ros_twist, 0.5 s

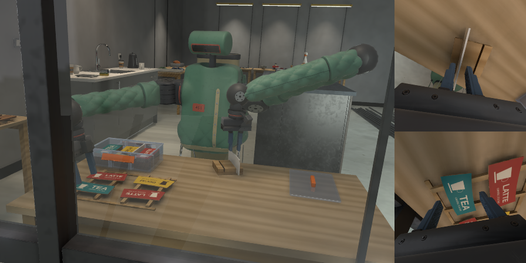R 891 -252 854, 0 26 -97, -100 3 0, 79. L 545 190 894, 0 0 -100, 38 -93 0, 22. Base. Camera 1797 308 1271, -95 -20 -25, -22 97 4

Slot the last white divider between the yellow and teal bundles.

right_twist: {linear: {x: 0.000, y: 0.000, z: 0.000}, angular: {x: 0.00, y: 0.00, z: 0.00}}
right_gripper: {position: 0.079}
left_twist: {linear: {x: 0.000, y: 0.000, z: -0.040}, angular: {x: -0.01, y: -0.01, z: 0.02}}
left_gripper: {position: 0.022}
cmd_vel: {linear: {x: 0.000, y: 0.000}, angular: {z: 0.000}}
